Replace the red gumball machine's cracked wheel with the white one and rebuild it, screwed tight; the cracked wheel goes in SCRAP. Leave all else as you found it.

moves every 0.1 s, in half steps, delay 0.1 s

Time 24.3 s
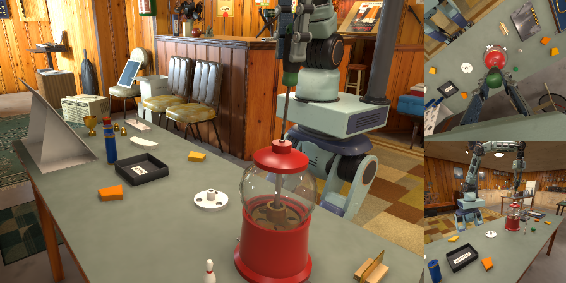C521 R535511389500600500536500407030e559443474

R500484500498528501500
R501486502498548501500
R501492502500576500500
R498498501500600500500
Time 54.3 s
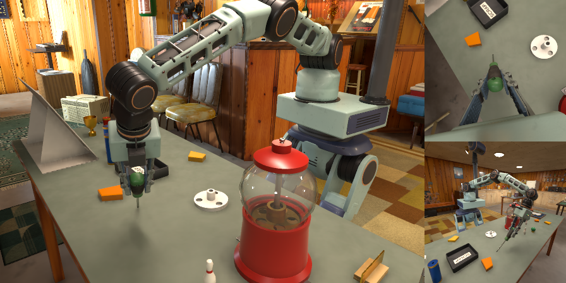C521 R459593413488592537596500529031e532497439

R509552464466500490500
R508552469468500490500
R509556471468500490500
R506558478471500491500
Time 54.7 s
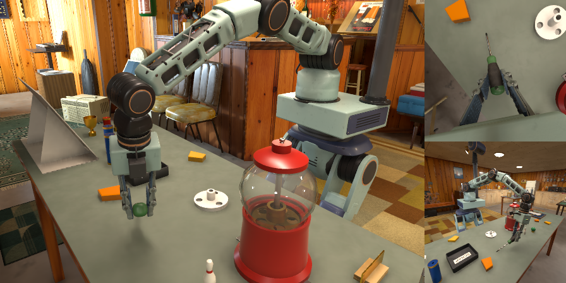C521 R461604406495599516596500529031e527496443

R506554482473500493500
R503544487480500495500
R502534491489500497500
R502528493491500496500
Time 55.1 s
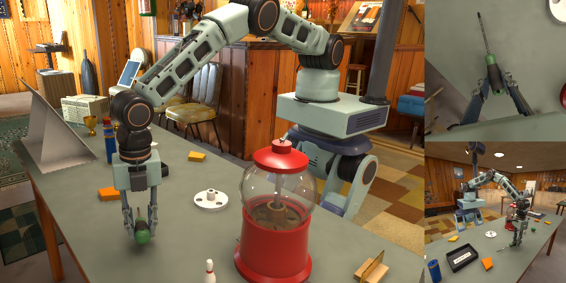C521 R462613403498600503596501529031e524498446

R501524496
R499514498
hold
hold
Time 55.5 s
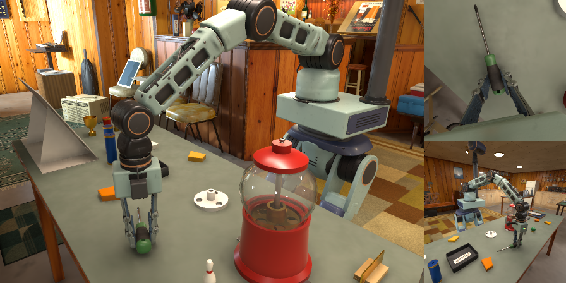C521 R462616403499600502596500529030e523499446

hold
R499502498496500499529
hold
R500502500
hold
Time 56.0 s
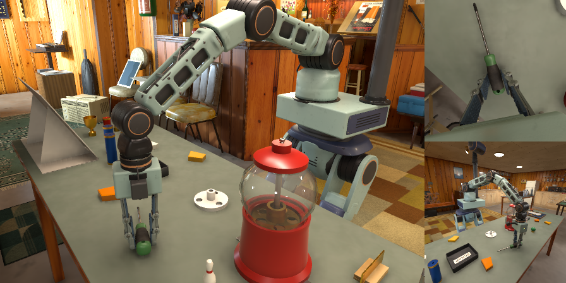C521 R462617402499600500596500529044e522499446

hold
hold
R500488500
R500466500
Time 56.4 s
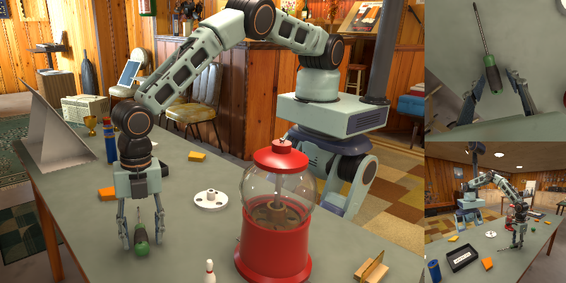C521 R463616402500600500596500529060e522498447

R504438499500496500500
R510416497502490499500
R522408496502478499500
R540410494500462500500
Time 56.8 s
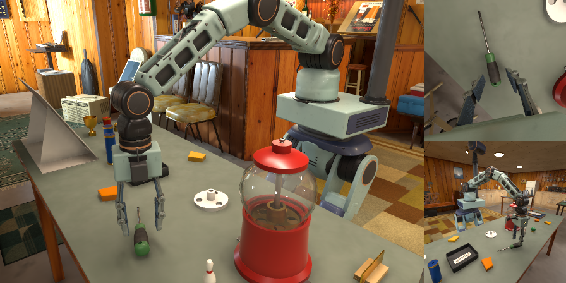C521 R464602402500600500594500534060e526486449

R554418492499450498500
R557426489501446498500
R557430489502444499500
R559430489502442499500
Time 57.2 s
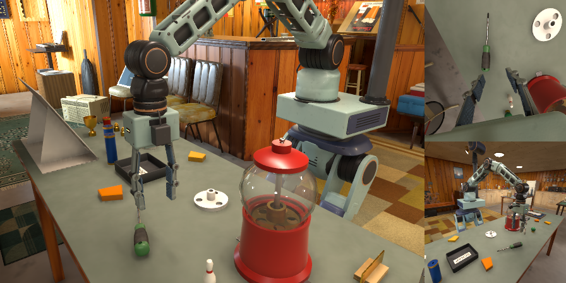C521 R475584400500600499574501567060e535471453

R560430490502442499500
R559430489501442498500e527452530
R559428489501444498500
R558428491502444499500
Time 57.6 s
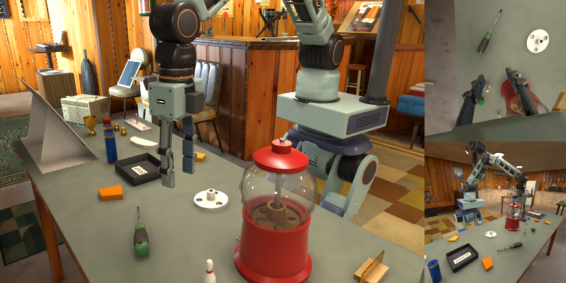C521 R489568398500600500538501593060e542459460

R560432490501444498500
R561430488501442498500
R559432489499442498500
R561432488500440500500
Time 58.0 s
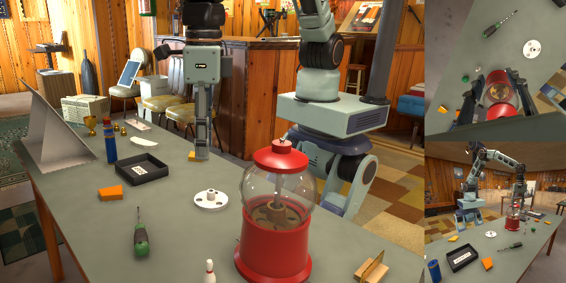C521 R502553396500600500495500600060e549451465

R563444489502438499500
R569462486501434498500
R571480485501430498500
R575492486502426499500
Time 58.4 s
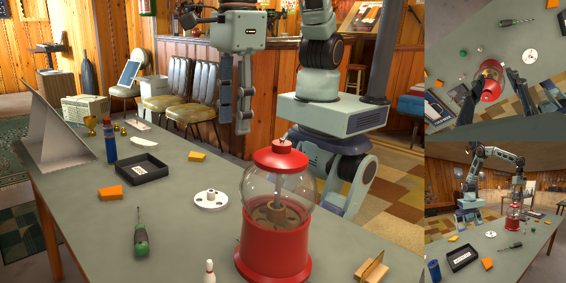C521 R516542393500600500448500585060e554447469

R571498487500430500500
R565500487500438500500
R551502491499452498500
R531506494499470498500
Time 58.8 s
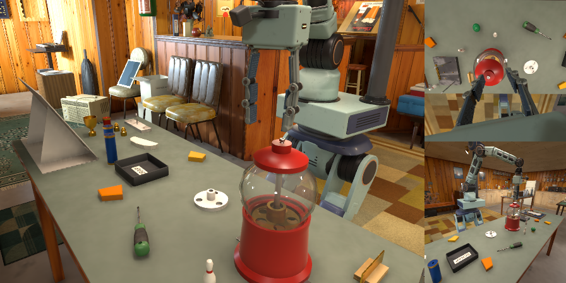C521 R531541390499600500413500550060e558445471

R514506496500484500500
hold
hold
hold
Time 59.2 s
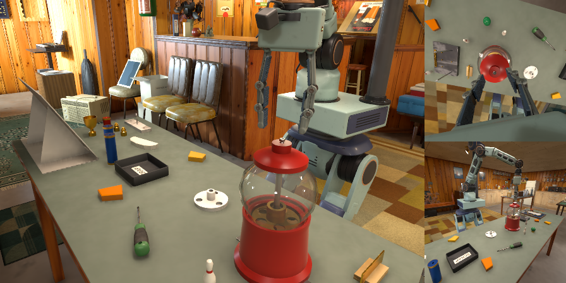C521 R534542390499600500408500540060e558445470

R500512500
R502528499
R502538499
R501538498
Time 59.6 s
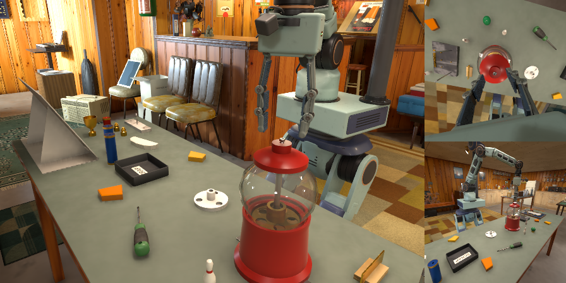C521 R535546390500600500408500540060e557446469

R500532500
R500524500
hold
R500502500
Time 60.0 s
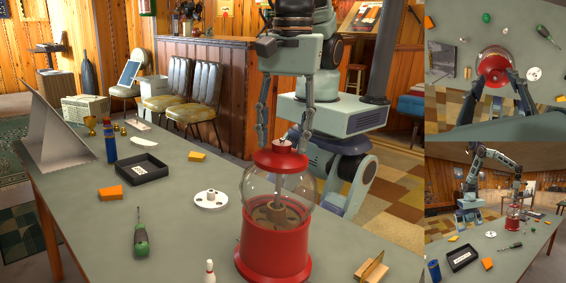C521 R535552390500600500408500540060e556447468

hold
hold
R500500500500500500460
R500500500500500500460
R500500500500500500460
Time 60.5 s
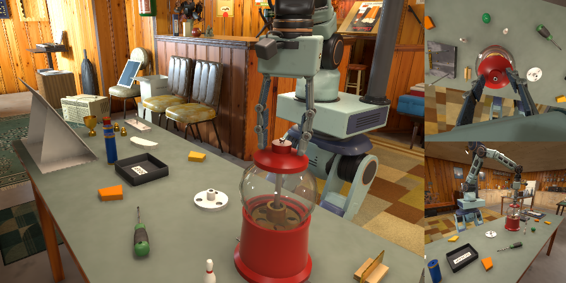C521 R535552390500600500408500540052e556447468

R500500500500500500460
R500500500500500500460
hold
hold
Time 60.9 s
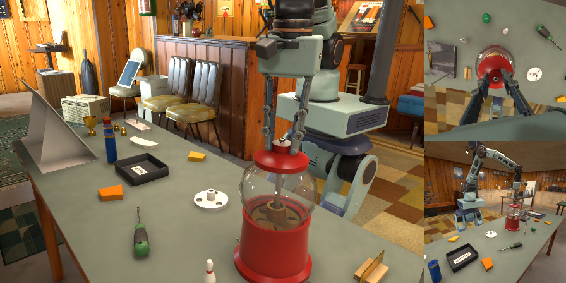C521 R535552390500600500408500540033e556447468

hold
R500494500
R500482500
R500462500
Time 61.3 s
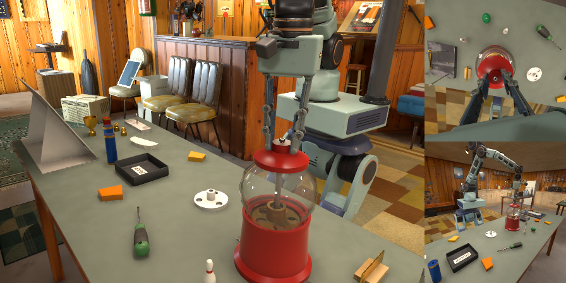C521 R535551390500600500408500540033e557447468

R501444502
R510444506
R524458514
R546480525
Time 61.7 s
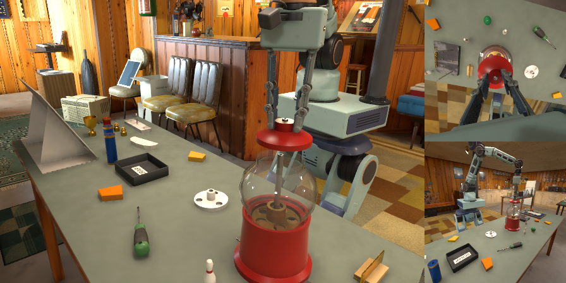C521 R537540391500600500408500540033e560443472

R568500538
R583514546
R592518552501500498500
R590526551
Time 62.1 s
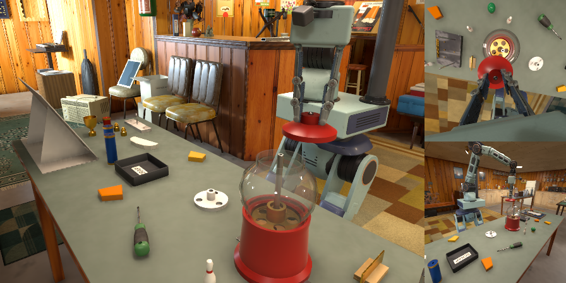C521 R554542401500600500408500540032e569438481

R583536546
R564556537
R543580524
R529598515
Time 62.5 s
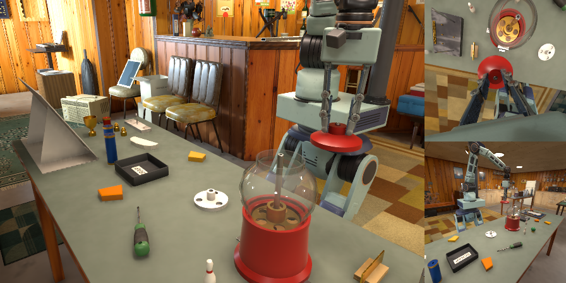C521 R568555409500600500408500540032e573437483

R521608511
R517608510
R517608510
R517608510
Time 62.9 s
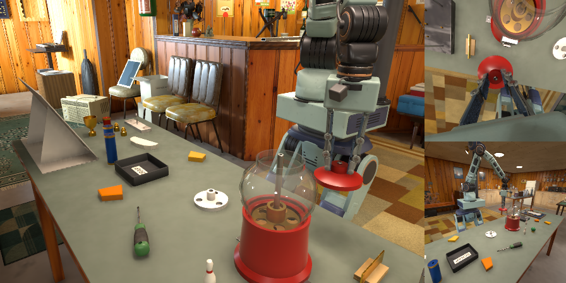C521 R573579412501600500408500540032e568443469

R515606509
R510602508
R505594505
R502576501
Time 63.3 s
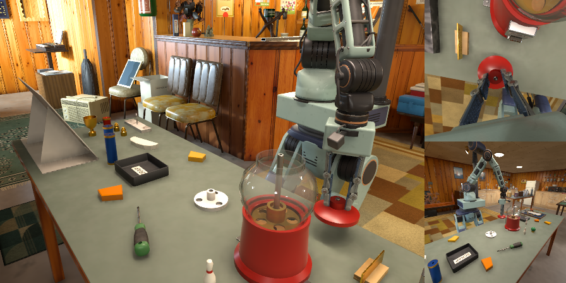C521 R575602413501600500409501540032e567453453

R500550500499500502500e504532462
R500530500e505520478
R500522500e504516484
R500514500e503510489
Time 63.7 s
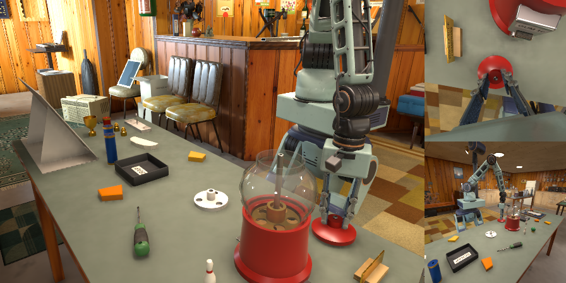C521 R576611413500600500409500540032e568459446

Re501504496
hold
hold
R498504501500500500540
R498504501500500500540
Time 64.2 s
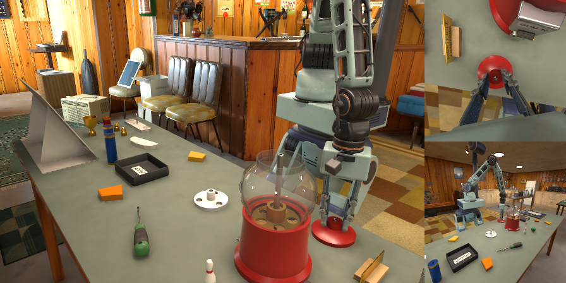C521 R576611413500600500409500540034e568459445

R500502500500500500540
R502498499500500500540
R500498500500500500540
R499500498500500500540
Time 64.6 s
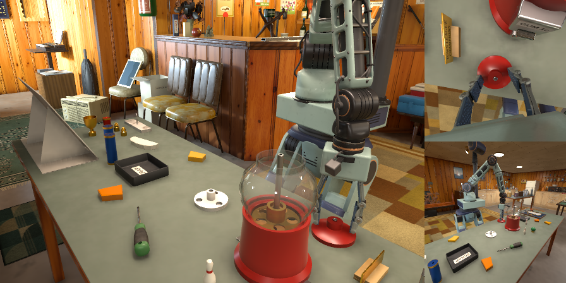C521 R576611413500600500409500540083e568459445

R500500500500500500529
R500500500
hold
hold
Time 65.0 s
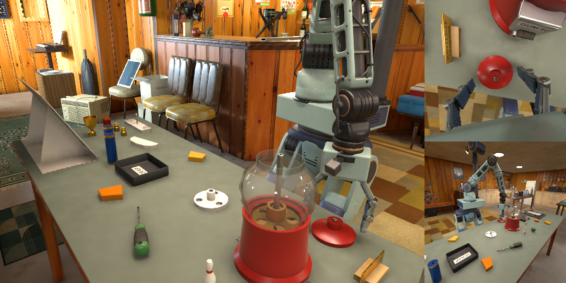C521 R575611413500600500409500540112e568460445

R500488500
R500468500
R498444501
R495420497
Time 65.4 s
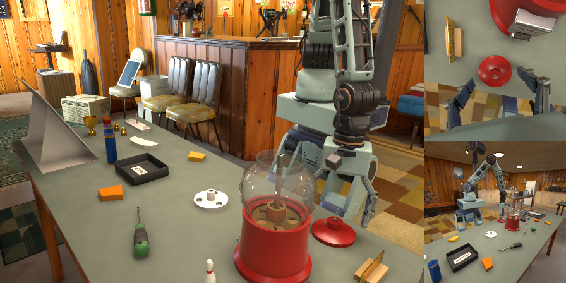C521 R575604413500600500409500540112e567455451

R488402495
R483394492
R480394489
R478394487
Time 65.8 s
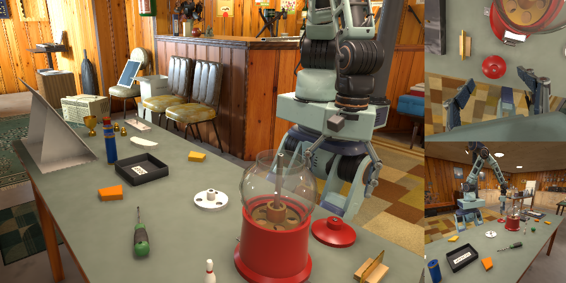C521 R572582411499600500408500540112e567444468

R477394485
R477394485
R476402486
R474416486
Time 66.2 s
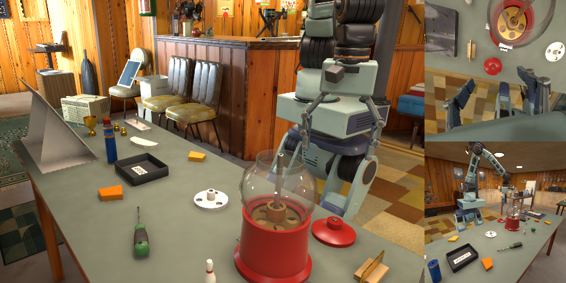C521 R567559408499600499408500540112e571438481

R466440480
R451464472
R434484462
R417490454
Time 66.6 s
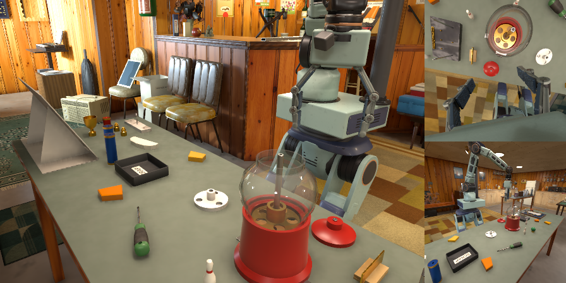C521 R556550402500600500408500540112e568439480

R411490451
R412490451
R429500459
R449516470
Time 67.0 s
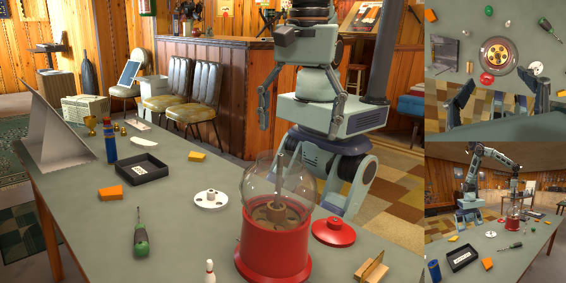C521 R538548392500600500409500540112e558445471

R471534483
R488550493
R499550498
R502540501
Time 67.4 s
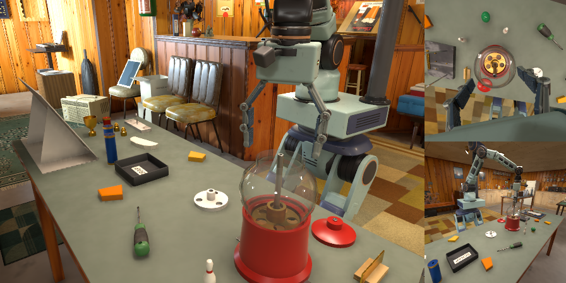C521 R534558390500600500408500540112e554449466

R501524502
R500510500
hold
hold
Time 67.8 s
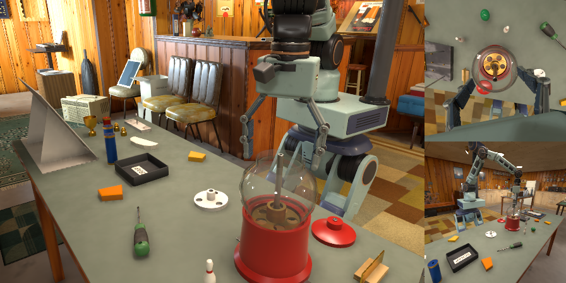C521 R535561390500600500409500540112e554449465

R500500500
hold
R500500500500500500460
R500500500500500500460
R500500500500500500460
R500500500500500500460
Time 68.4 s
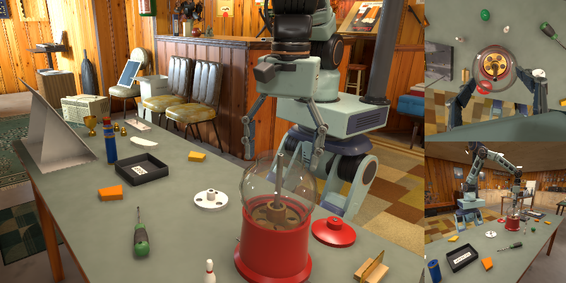C521 R535561390500600500409500540095e554449465

R500500500500500500460
R500500500500500500490
R500500500500500500490
R500500500500500500490
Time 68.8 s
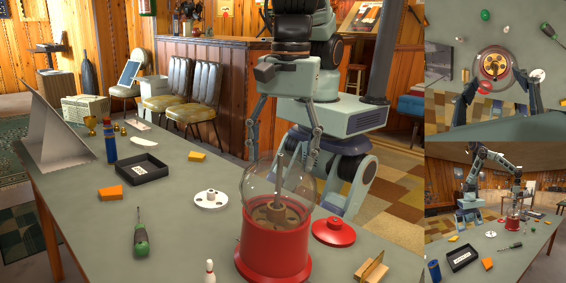C521 R535561390500600500409500540091e554449465

R500492500
R500480500
R500458500
R500436500
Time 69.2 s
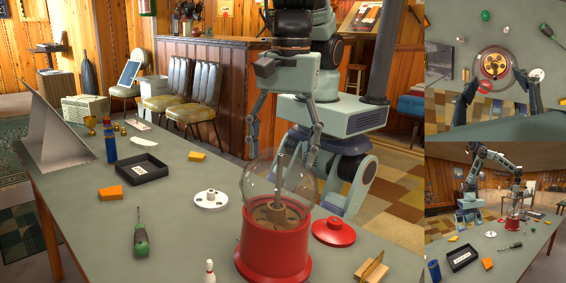C521 R535556390500600500408500540091e555448467

R500412500
R500396500
R501392504
R503396510
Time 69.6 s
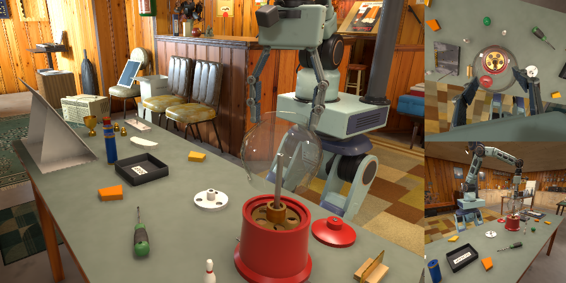C521 R534535390500600500408500540091e559444472

R505416528
R507442552
R511470574
R513490588
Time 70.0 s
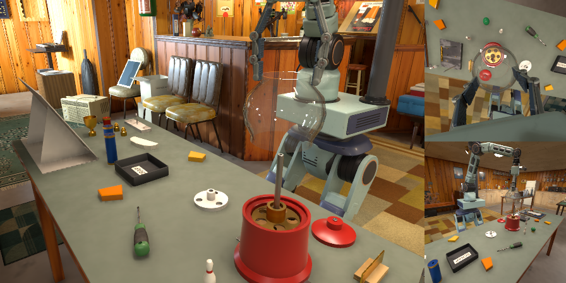C521 R536522400499600499408500540091e566438483

R513516588
R510542576
R508564568
R509580566501500498500
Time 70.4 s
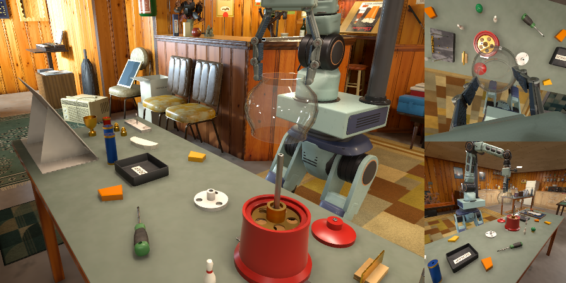C521 R538530418499600499408500540091e575434494

R510588568
R510590568
R509594564
R507598556
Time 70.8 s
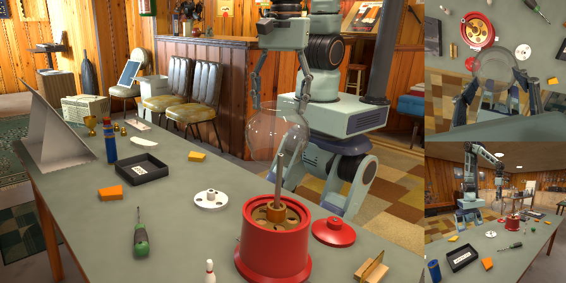C521 R540551433500600499408501540091e578434497

R505602542
R502608522
R500606508
R501602502
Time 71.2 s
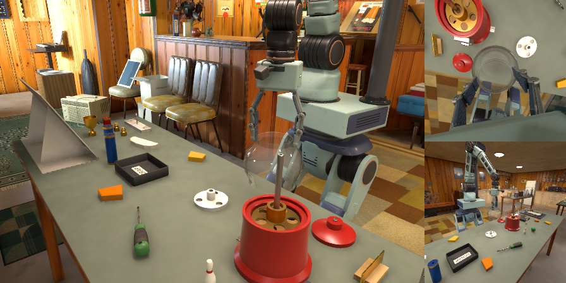C521 R541575439501600500408500540091e566437489

R502578499
R502556499501500502500
R500534500
R500522500
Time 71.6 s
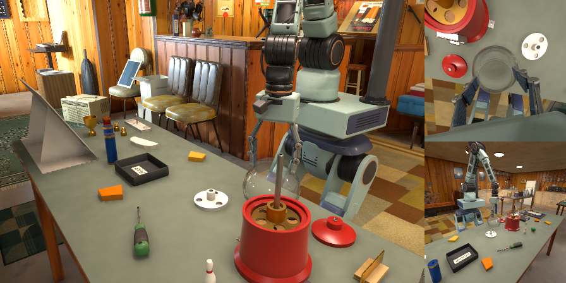C521 R541588439500600500408500540091e558442479

R500514500
hold
hold
R500504500500500500518
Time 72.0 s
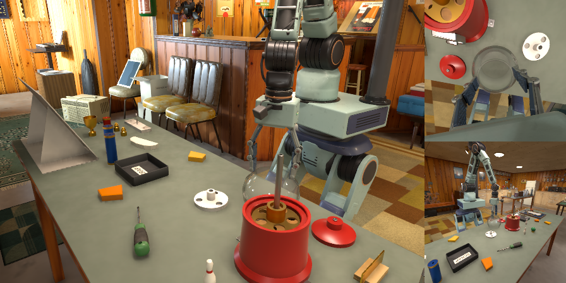C521 R541590439500600500408500540091e557443478

hold
hold
hold
R500496500
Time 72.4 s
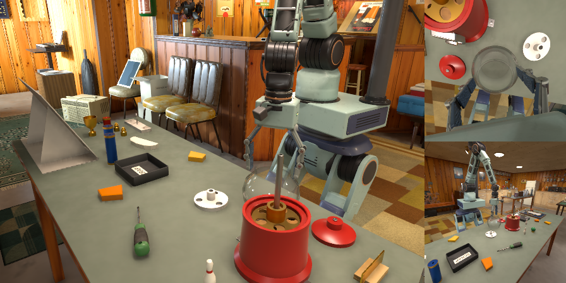C521 R541590439500600500408500540109e557443477

R499478498
R498460494
R498446476
R494442452
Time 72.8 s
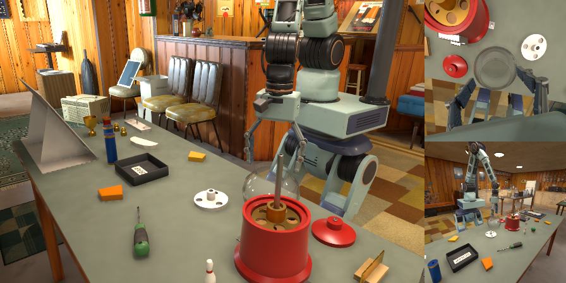C521 R541583436500600500408500540109e561440482

R489448426e497502497
R486462409
R486474398
R487480396
